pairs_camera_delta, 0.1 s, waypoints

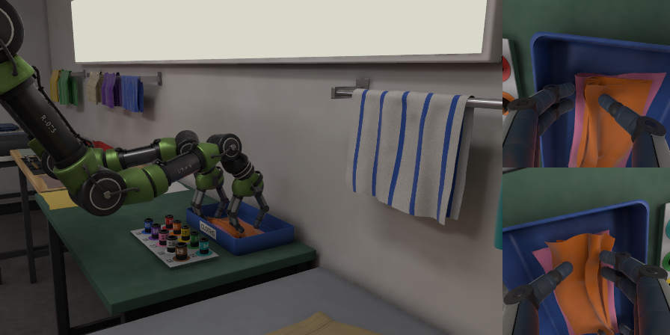R -9 159 1295, 0 98 22, -90 10 -43, 34, tips 0 -26 145, 12 25 146, -12 25 147. L -126 147 1441, -1 98 21, 84 -11 53, 30, tips 0 24 146, 12 -23 147, -12 -23 147. Base. Camera 487, 0 -98 -21

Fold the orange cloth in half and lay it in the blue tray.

R: position x=-5 y=+8 z=-1 rotation rx=+0.0 ry=-0.5 rz=-0.2 grip=-11 thumb thumb_x=+0 thumb_y=+7 thumb_z=-1 index index_x=+0 index_y=-5 index_z=-1 middle middle_x=+0 middle_y=-6 middle_z=-1 | L: position x=+1 y=+0 z=+0 rotation rx=+0.0 ry=+0.1 rz=-0.5 grip=+1 thumb thumb_x=+0 thumb_y=+0 thumb_z=+0 index index_x=+0 index_y=-1 index_z=+0 middle middle_x=+0 middle_y=+1 middle_z=+0 | base forward=+0 left=+0 turn_left=+0.0
